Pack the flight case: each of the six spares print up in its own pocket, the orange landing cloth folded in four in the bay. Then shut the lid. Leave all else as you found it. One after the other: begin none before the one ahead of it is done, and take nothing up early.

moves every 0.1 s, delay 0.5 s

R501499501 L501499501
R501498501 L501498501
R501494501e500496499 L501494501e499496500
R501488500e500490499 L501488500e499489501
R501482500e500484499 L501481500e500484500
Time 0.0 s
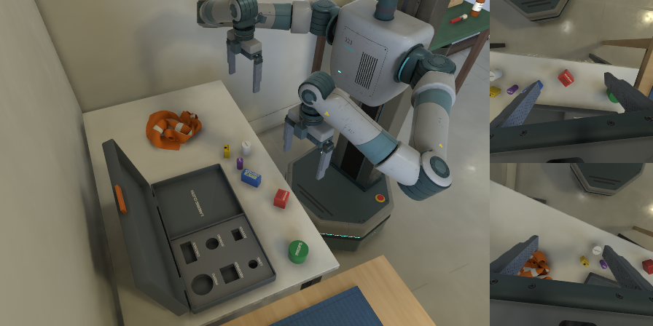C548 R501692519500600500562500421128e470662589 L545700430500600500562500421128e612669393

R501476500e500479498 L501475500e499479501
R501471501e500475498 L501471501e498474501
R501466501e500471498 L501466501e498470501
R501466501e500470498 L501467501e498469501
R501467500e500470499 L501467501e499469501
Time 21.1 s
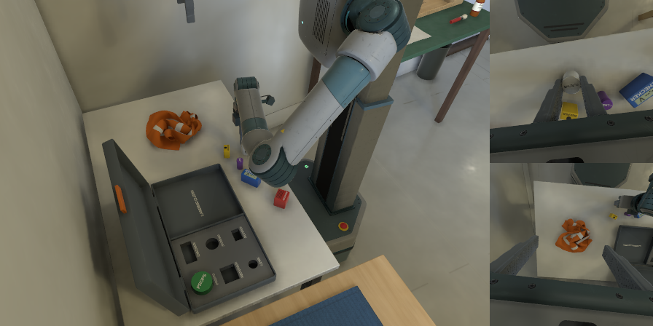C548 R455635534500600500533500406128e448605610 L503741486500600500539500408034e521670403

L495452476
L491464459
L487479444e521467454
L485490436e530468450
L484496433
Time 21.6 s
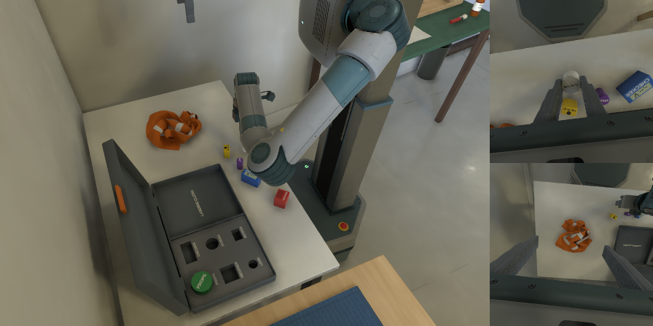C548 R455635534500600500533500406128e448605610 L503735485500600500539500408035e520668403

L484498432
L484499432
L483499432
L483499432499500501500
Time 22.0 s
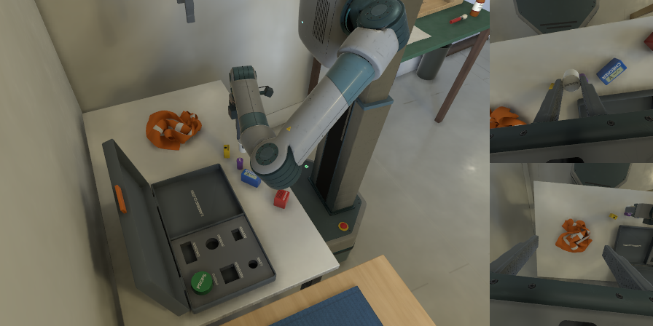C548 R455635534500600500533500406128e448605610 L500724472500600500539500408035e521659393

L483499432e532477474
L484499432e530478477
L484499433e527480481
L483498433e524483484
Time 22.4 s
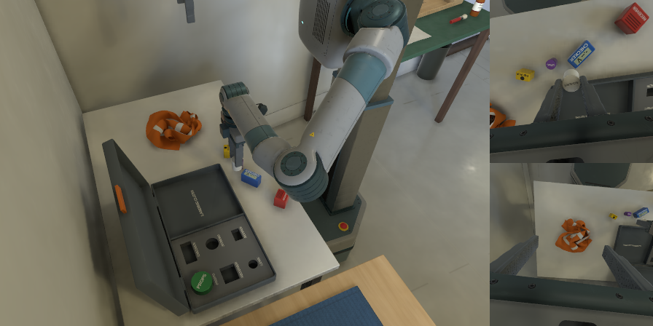C548 R455635534500600500533500406128e448605610 L494723450500600500539500408034e534650377

L483498433e521485487
L483499433e516487490
L484499432
L485503436
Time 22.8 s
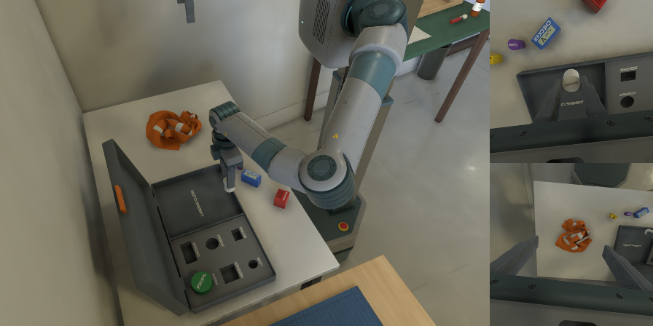C548 R455635534500600500533500406128e448605610 L488723428500600500539500408034e545642368

L487510441
L489518456
L494525473
L497523489
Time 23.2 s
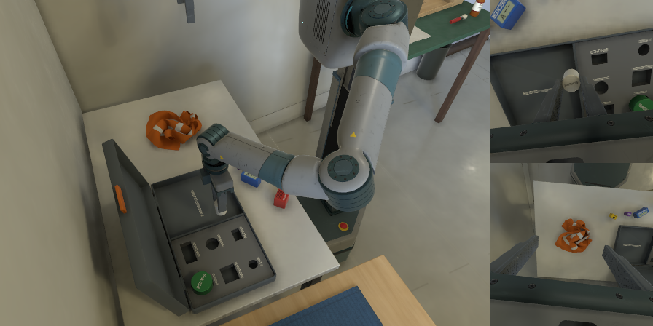C548 R455635534500600500533500406128e448605610 L482723406500600500539500408034e553637363

L500515497
hold
hold
hold
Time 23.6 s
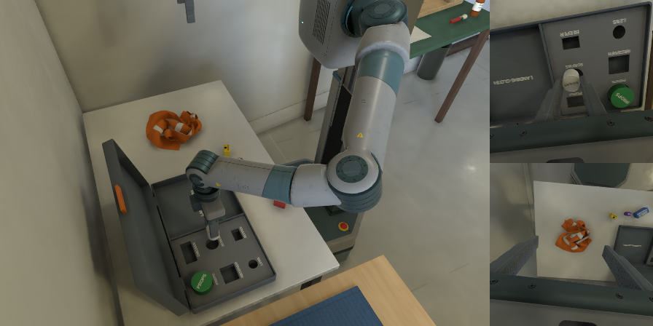C548 R455635534500600500533500406128e448605610 L478727387500600500539500408034e556635362

hold
hold
hold
L500498502
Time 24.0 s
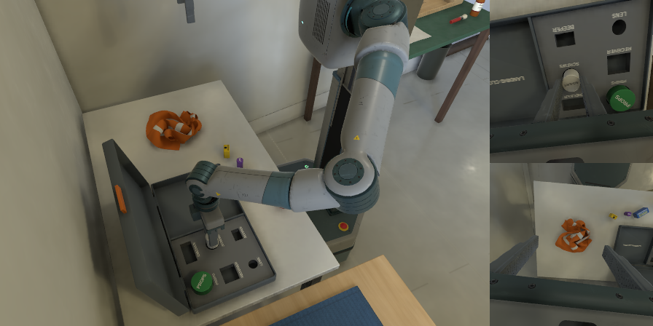C548 R455635534500600500533500406128e448605610 L478733385500600500539500408034e556638362

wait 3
L500499501
hold
hold
L500499500
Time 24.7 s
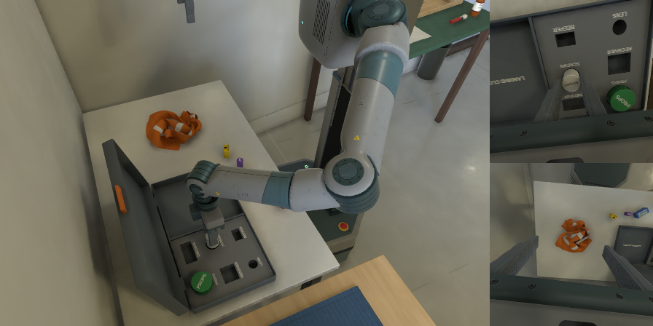C548 R455635534500600500533500406128e448605610 L477732386500600500539500408034e556638362

L498500500
L497502499501501500500
L497503499
L499504499
L499505500500500500500
L499506501
L499507501
L499507501
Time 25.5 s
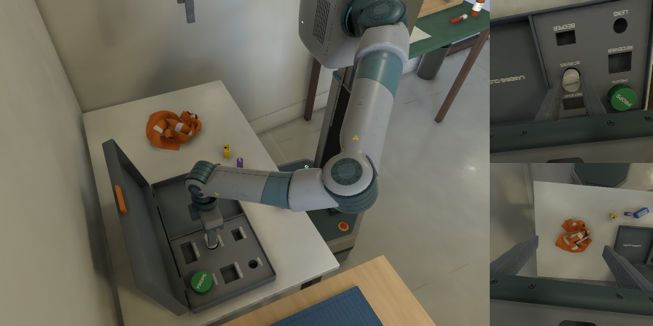C548 R455635534500600500533500406128e448605610 L477733386500600500539500408034e555639363

L499506500
L499506500
L499506501
L499507501
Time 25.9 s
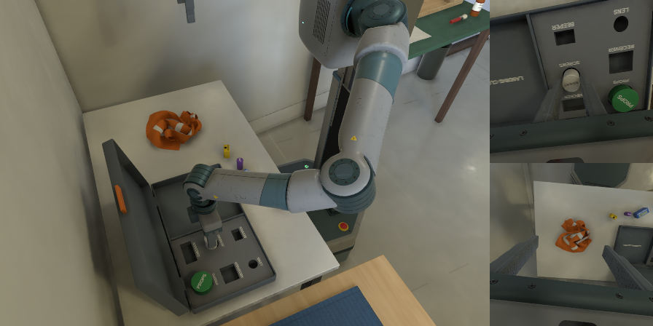C548 R455635534500600500533500406128e448605610 L476735385501600501538500408034e554640364

L499508501
L499509501
L499499500
hold
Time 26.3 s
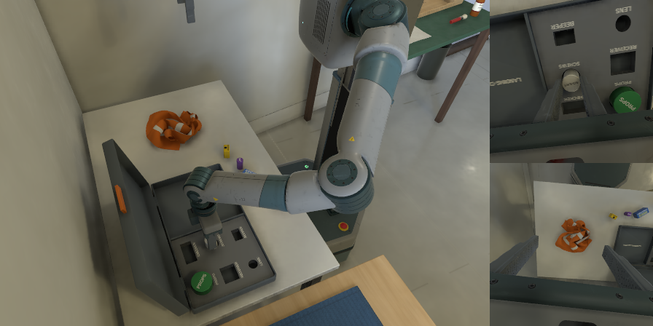C548 R455635534500600500533500406128e448605610 L477737385501600501538500408034e553641364

hold
hold
hold
hold
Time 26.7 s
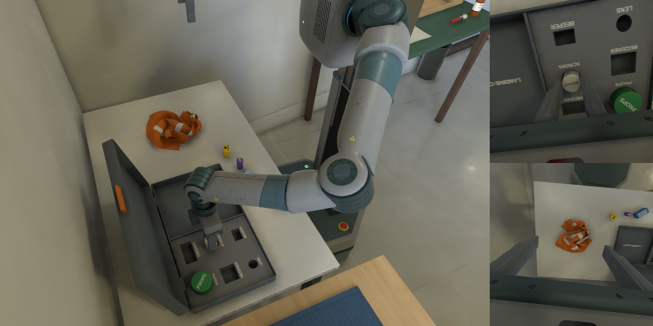C548 R455635534500600500533500406128e448605610 L477738385501600500538500408034e553641364

L499501501
L498502501
L498503501
hold
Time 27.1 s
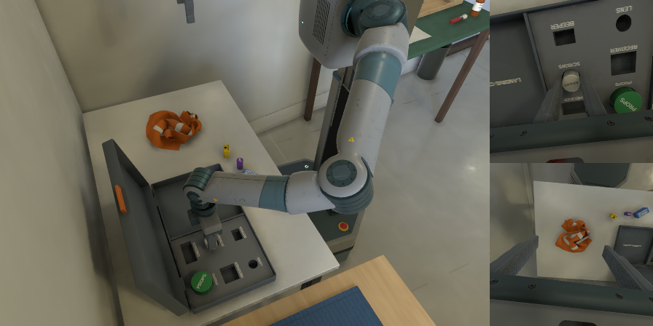C548 R455635534500600500533500406128e448605610 L477737385501600501538500408034e553641364

hold
L499504501
hold
hold
hold
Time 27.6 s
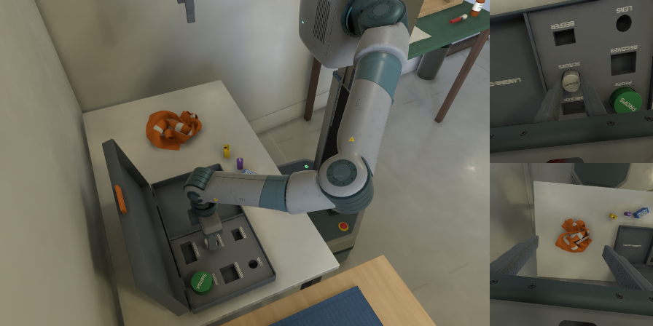C548 R455635534500600500533500406128e448605610 L477737385501600500538500408034e553641364

hold
L500503501
L501502500
hold
hold
L501502501
L500502501
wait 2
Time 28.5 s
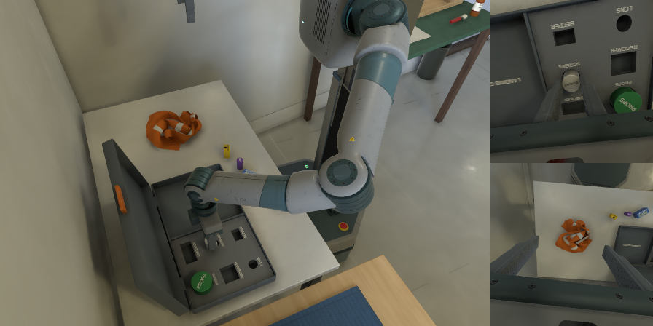C548 R455635534500600500533500406128e448605610 L477738385501600500538500408034e554641364

hold
L501502502
L501503501
L501502500
L501502499
L500503499
L500503500
L499502500
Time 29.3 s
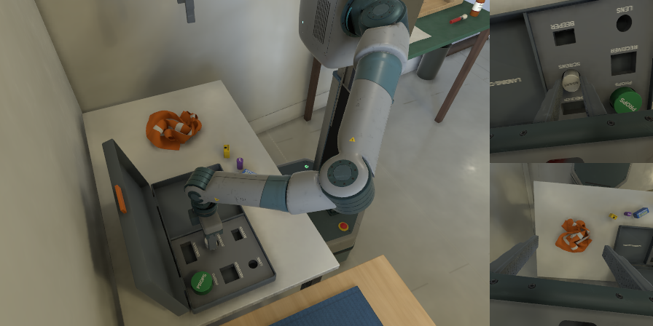C548 R455635534500600500533500406128e448605610 L477738385500600500538500408034e554641364

L499502499
L498503500
hold
L498502501
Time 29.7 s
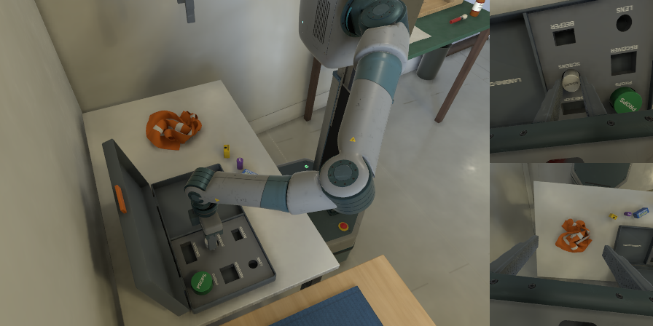C548 R455635534500600500533500406128e448605610 L477738385500600501538501408034e554641364

L498502502
hold
L499502502
L499502503
hold
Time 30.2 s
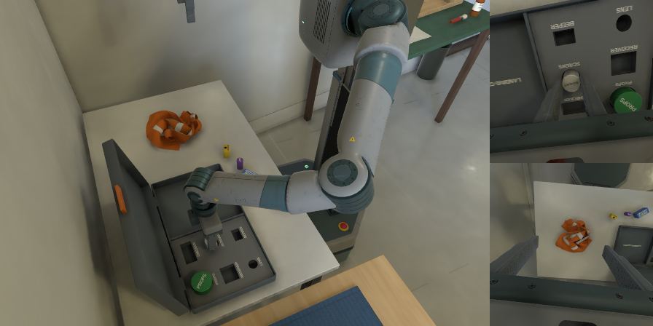C548 R455635534500600500533500406128e448605610 L477737385501600501538500408034e554641364

L500502503
L501502503
hold
L502502502
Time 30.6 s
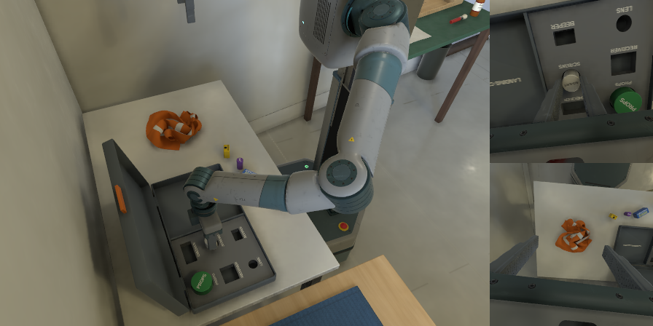C548 R455635534500600500533500406128e448605610 L477737385501600500538500408034e553641364

hold
L502502501
L502502500
hold
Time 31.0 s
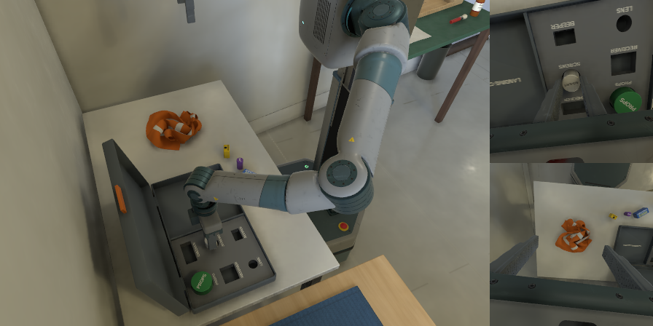C548 R455635534500600500533500406128e448605610 L477738385501600500538500408034e554641364

L501502499
hold
L501503498
hold
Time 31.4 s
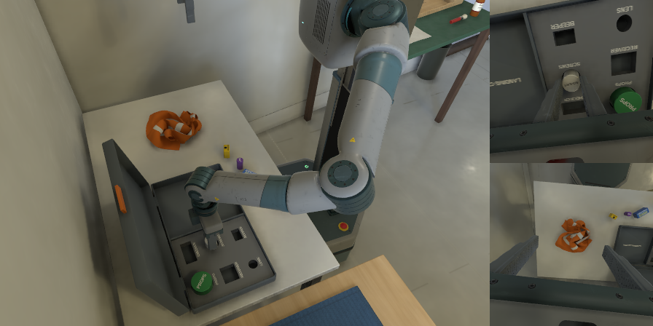C548 R455635534500600500533500406128e448605610 L477738385500600500538500408034e554641364

L499503497
hold
L498503498
L498502498
